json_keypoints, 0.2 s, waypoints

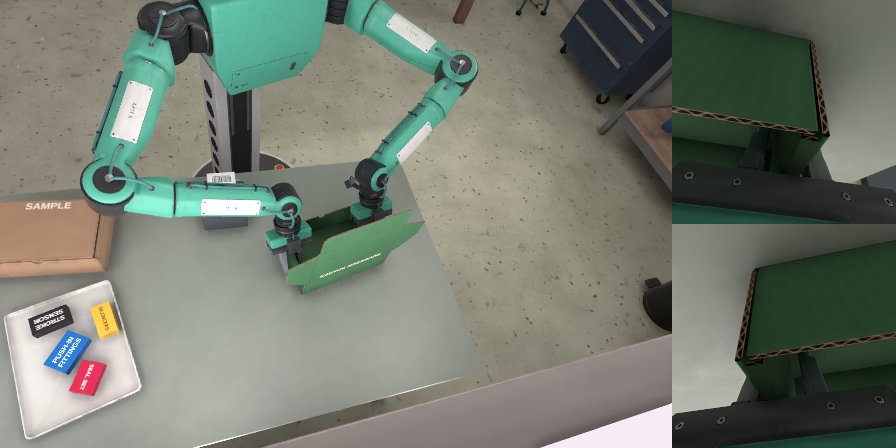R 605 -178 24, 41 -6 -91, 13 99 0, 30. L 639 69 25, 43 -5 -90, 11 99 0, 30. Base. Camera 976 -491 1058, -35 40 -85, 54 82 17
{"right": {"points": [556.0, -170.9, 133.1, 602.3, -202.4, 24.0, 608.5, -152.8, 23.8]}, "left": {"points": [587.3, 74.4, 132.9, 641.6, 93.8, 24.7, 636.0, 44.0, 24.5]}, "base": [0.0, 0.0, 0.000]}

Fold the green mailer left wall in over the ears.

{"right": {"points": [556.3, -170.8, 130.5, 602.7, -202.5, 21.5, 608.8, -152.8, 21.2]}, "left": {"points": [586.3, 74.7, 128.6, 641.2, 94.4, 20.8, 635.7, 44.6, 20.5]}, "base": [0.1, -0.1, 0.000]}
